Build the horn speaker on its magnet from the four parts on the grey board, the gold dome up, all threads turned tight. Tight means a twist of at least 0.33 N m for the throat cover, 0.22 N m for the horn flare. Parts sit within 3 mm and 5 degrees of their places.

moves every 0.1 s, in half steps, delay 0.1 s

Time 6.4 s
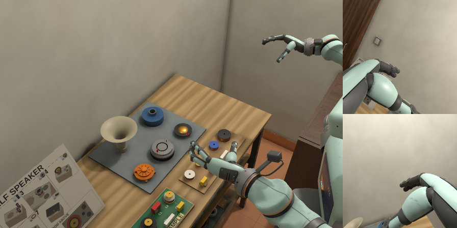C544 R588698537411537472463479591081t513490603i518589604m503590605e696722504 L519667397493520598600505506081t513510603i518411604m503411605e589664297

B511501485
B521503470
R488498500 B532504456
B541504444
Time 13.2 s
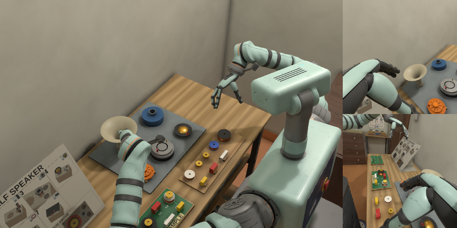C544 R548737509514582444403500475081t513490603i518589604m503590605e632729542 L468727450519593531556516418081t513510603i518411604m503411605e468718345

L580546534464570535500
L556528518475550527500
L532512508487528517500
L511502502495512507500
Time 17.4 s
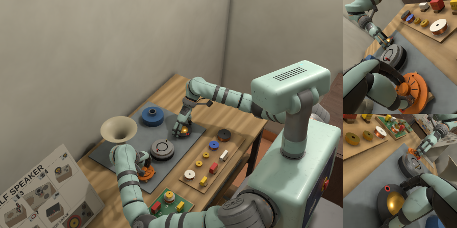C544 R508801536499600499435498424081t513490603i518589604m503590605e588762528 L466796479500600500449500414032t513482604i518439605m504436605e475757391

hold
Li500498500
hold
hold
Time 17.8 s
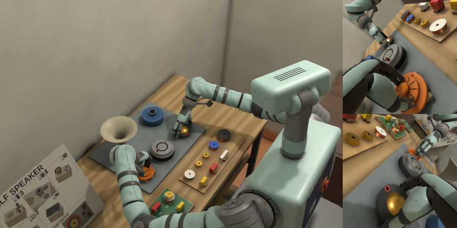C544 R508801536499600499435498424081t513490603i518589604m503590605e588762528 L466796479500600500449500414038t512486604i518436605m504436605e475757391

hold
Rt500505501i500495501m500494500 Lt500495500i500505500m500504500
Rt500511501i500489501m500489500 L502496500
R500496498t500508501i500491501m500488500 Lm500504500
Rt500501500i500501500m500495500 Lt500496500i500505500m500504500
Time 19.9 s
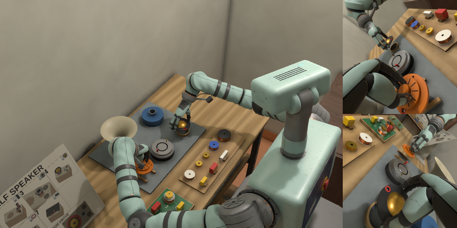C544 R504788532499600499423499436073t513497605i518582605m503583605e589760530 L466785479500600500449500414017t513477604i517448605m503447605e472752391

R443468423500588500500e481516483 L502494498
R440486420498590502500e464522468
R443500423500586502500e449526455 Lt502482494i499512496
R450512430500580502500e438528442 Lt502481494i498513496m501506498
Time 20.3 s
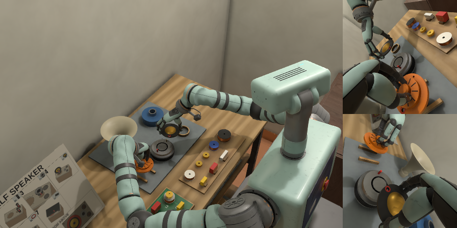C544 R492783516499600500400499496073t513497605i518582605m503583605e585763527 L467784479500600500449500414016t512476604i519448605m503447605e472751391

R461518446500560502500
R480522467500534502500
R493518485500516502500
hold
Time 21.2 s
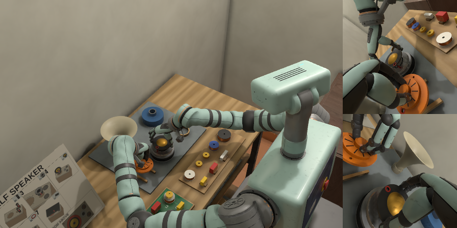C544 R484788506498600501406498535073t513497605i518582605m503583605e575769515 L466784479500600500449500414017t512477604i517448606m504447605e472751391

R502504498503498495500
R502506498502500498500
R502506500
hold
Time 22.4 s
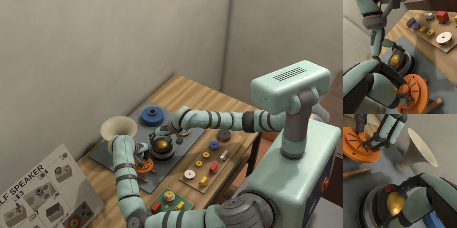C544 R484791506500600502406499534073t513497605i518582605m504583606e575769515 L466784479500600500449500414017t512477604i517448606m504447605e472751391

R502504500
R502504498t501523501m500492500
hold
R502500500
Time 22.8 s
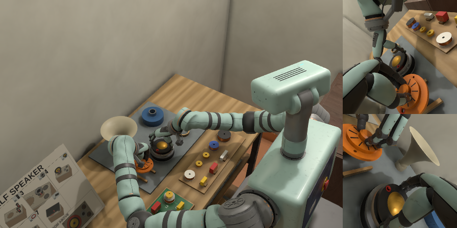C544 R484792506500600502406499534073t513497605i518582605m504583606e575770515 L467784479500600500449500414017t512477604i517448606m504447605e472751391

hold
hold
Rt501517502i499489502m500494500
Rt500506501i500496501m500498500
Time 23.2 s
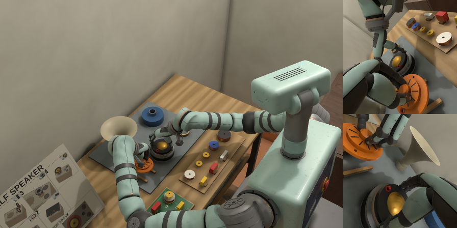C544 R484793506500600502406499534073t513496605i518582605m504583606e575770515 L467784479500600500449500414017t512477604i517448606m504447605e472751391

Rt500499500i500501500m500501500
Rt500499500i500501500m500501500
Rt500499500i500502500m500502500
Rt500499500i500502500m500503500
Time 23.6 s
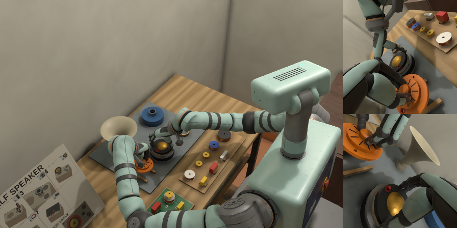C544 R484793506500600502406499534078t513494604i518584605m503584606e575770515 L467784479500600500449500414017t512477604i517448606m504447605e472751391

Rt500496499i500506499m500504500
Rm500504500
Ri500503499
hold
hold
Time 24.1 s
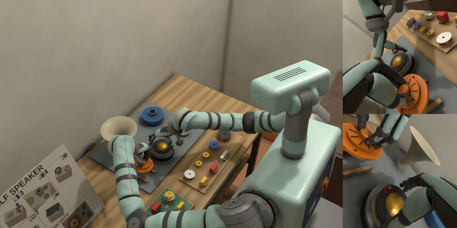C544 R484793506500600502406499534081t513490603i518589604m503589606e575770515 L467784479500600500449500414017t512477604i517448606m504447605e472751391

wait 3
R502492498
R502470500
R503448504500502500500 L505494503500496500500
R500444524495510505500 L514484520500480500500
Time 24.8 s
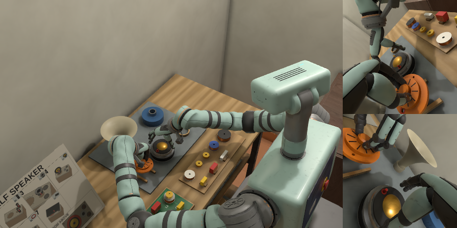C544 R484789506500600502406499534081t513490603i518590604m503589606e575769515 L467784479500600500449500414017t512477604i517448606m504447605e472751391

R496452554489520508500 L528472542502462500500
R495468591484532513500 L547466566502438500500e509498535
R492484620479542518500 L559470587502420498500e517498558
R492490632477546521500 L562492592502416498500e528504574
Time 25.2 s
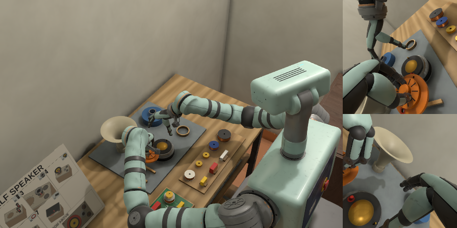C544 R482780521492599493414497552081t513490603i518590604m503589606e575766518 L474779490501600500484500401017t512477604i517448606m504447605e472750395

R492492634477548521500 L559514587504422499500
R491492626477548521500 L542524559504444501500
R491490616479544518500 L524524528502470502500
R494492587485534515500 L510514508500488500500
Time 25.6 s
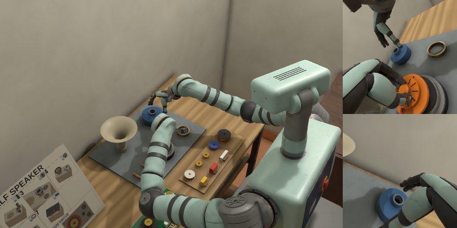C544 R479779549472594480438498579081t513490603i518590604m503589606e575762523 L484782506501600502533502405017t512477604i517448606m504447605e479751410

R496494556492524510500
R499494527497512505500
R501496506500504502500 L501498496502500502500
hold
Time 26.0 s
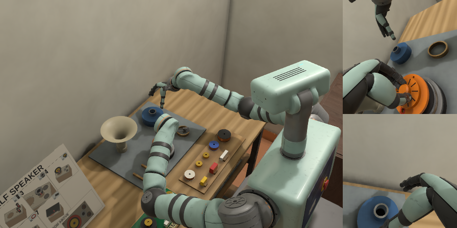C544 R478778560464591479450501587081t513490603i518590604m503589606e574758524 L485783507501600502535502407017t512477604i517448606m504447605e481752412

L502496498500500500500
hold
hold
hold
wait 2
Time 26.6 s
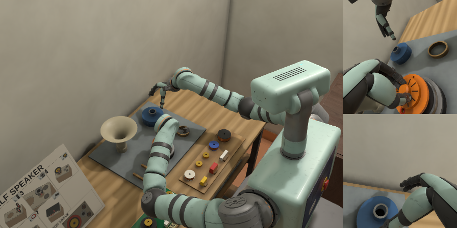C544 R478778560464591479451500587081t513490603i518590604m503589606e574759524 L485783507501600502536502407017t512477604i517448606m504447605e481753412

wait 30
Lt503482494i500514494m499507497
hold
hold
Lt502481494i500513495m501505498
hold
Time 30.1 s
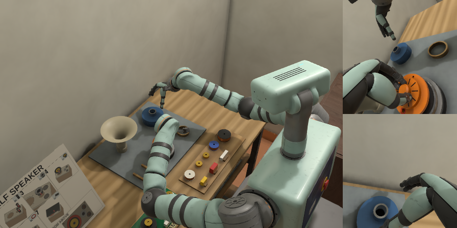C544 R478778560464591479451500587081t513490603i518590604m503589606e574759524 L485783507501600502536502407016t513477604i518448605m502448605e481753411

hold
Li498511496
hold
hold
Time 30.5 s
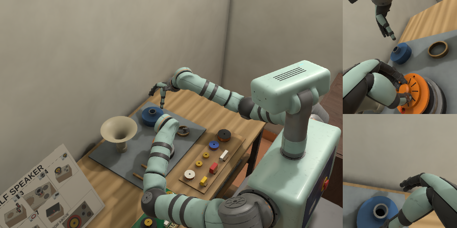C544 R478778560464591479451500587081t513490603i518590604m503589606e574759524 L485783507501600502536502407016t513477604i519449605m503447605e481753411

hold
hold
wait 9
L499498496498500500500
L499502496496498501500
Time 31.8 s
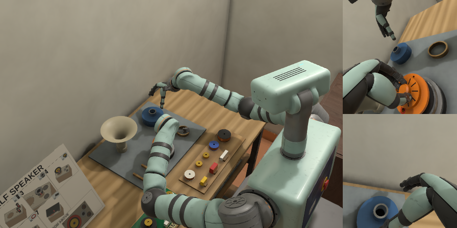C544 R478778560464591479451500587081t513490603i518590604m503589606e574759524 L485783507501600502536502407016t513477604i518448605m503447605e481753411

L501504496
L502504498
L500502498
hold
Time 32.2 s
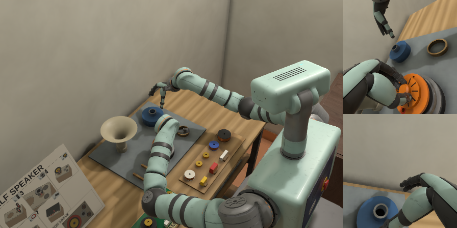C544 R478778560464591479451500587081t513490603i518590604m503589606e574759524 L485785507501600501536500407016t513477604i518448605m503447605e481753412

L499498496
L501498496
L503498495
L504498497
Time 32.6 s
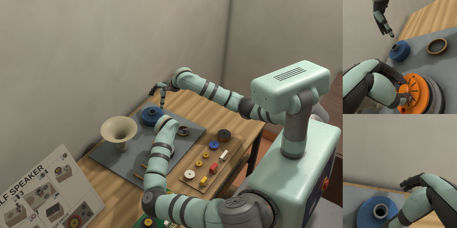C544 R478778560464591479451500587081t513490603i518590604m503589606e574759524 L484785507501600501536500407016t513477604i518448605m503447605e481753412

L502498500
L500500500
L500504498
L501506496
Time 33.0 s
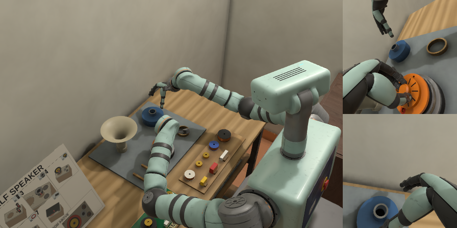C544 R478778560464591479451500587081t513490603i518590604m503589606e574759524 L484786507501600501536500407016t513477604i518448605m503447605e482753412

L501506496
L502504498
hold
hold
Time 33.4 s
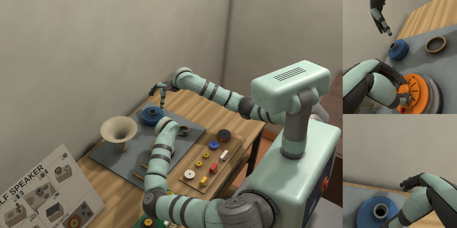C544 R478778560464591479451500587081t513490603i518590604m503589606e574759524 L485788507501600501536500407016t513477604i518448605m503447605e482754412

hold
hold
hold
hold
hold
hold
hold
hold
Li499513496m500506498
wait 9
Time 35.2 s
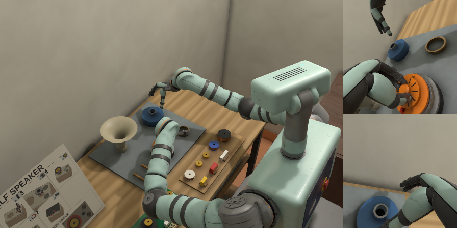C544 R478778560464591479451500587081t513490603i518590604m503589606e574759524 L485788507501600501536500407016t513477604i519448606m503447605e482754412

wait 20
Lt503481494i498513495
hold
hold
hold
hold
hold
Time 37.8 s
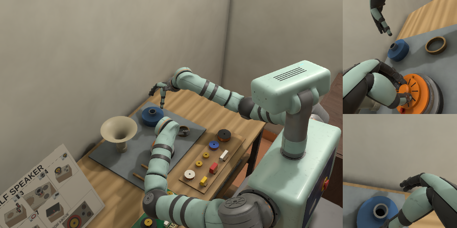C544 R478778560464591479451500587081t513490603i518590604m503589606e574759524 L485788507501600501536500407016t513477604i518448605m503448605e482754412

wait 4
Rt500506501i499494501m500498499 Lt502484495i499511496m501505498
Rt500512501i499488501m500493499 Lt501494499i500504499m500502500
Rt500515501i500485501m500489500 Lt500501500i500499500m500499500
Rt500512500i500487500m500487500 Lt500501500i500499500m500499500
Rt500504500i500494500m500487500 Lt500501500i500498500m500498500
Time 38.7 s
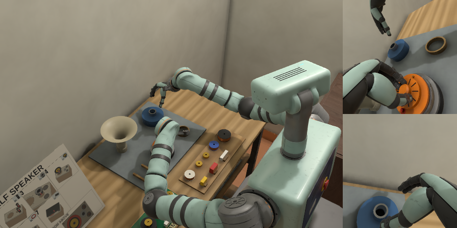C544 R478778560464591479451500587063t513503605i518576605m503580605e574759524 L485788507501600501536500407019t513479604i518447606m503447605e482754412

Rt500504500i500496500m500495500 Lt500502500i500498500m500497500
Rt500502500i500499500 Lt500505500i500494500m500494500
Rt500507500i500496500m500501500 Lt500510500i500486499m500489500
Rt500501500i500499500m500498500 Lt500514500i499479499m500485500
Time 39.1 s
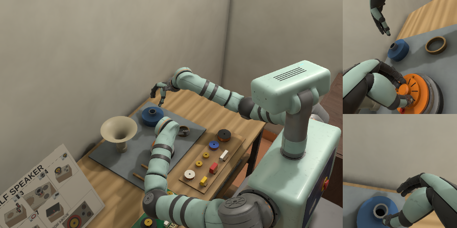C544 R478778560464591479451500587052t513507605i518571605m503573605e574759524 L485788507501600501536500407027t512482604i518443605m503442605e482754412

Rt500504500i500496500 Lt500510500i500482499m501487500
Rt500499500i500501500m500497500 Li500493500m501490500
Li500501500m501497500
R500498498m500499500
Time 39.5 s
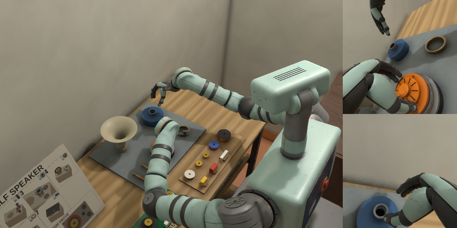C544 R478778560464591479451500587047t513510605i518569605m503570605e574759524 L485788507501600501536500407054t512493605i518425605m504427605e482754412

R495516493 L499478494m500501500
R488536488 L494458489506496497500
R486544488 L471466465521480484500
R486542488 L445488435539462470500
